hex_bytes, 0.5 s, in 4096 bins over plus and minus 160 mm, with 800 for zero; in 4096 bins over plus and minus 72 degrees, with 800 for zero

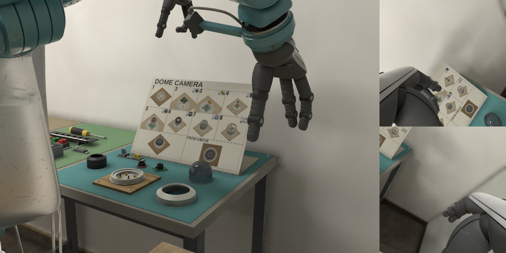R 130 118 508, 0 100 0, 71 0 70, 96, tips 15 -12 123, 21 106 124, 4 106 125. L -32 -24 922, 0 100 0, -71 0 -70, 80, tips 15 12 123, 17 -106 124, 4 -60 109. Base. Camera 392, 0 23 97, 100 -1 0

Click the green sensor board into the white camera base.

8008008008008008000008008008008008008008008008008008008008008008004128008008007FF8157FD80F81575A800800800
